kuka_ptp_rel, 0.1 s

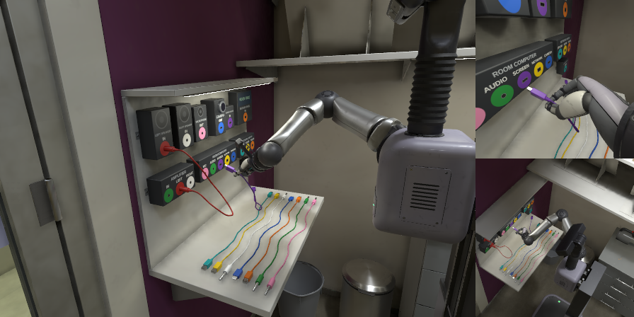R joints 116 37 57 117 49 94 4, 551 -145 196, 75 7 -65, 9 -100 -1, 0, tips 13 35 103, 14 45 103, 6 37 54, -8 35 48. Torso joints 803. Base. Camera 143 675 534, 42 -86 -30, -90 -43 -4

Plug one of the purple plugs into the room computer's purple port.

PTP_REL {A1 -2.39, A2 -1.40, A3 -1.57, A4 -1.18, A5 -3.72, A6 -3.11, A7 0.55}
SET_thumb({thumb_x 0.0, thumb_y 1.0, thumb_z 0.0})
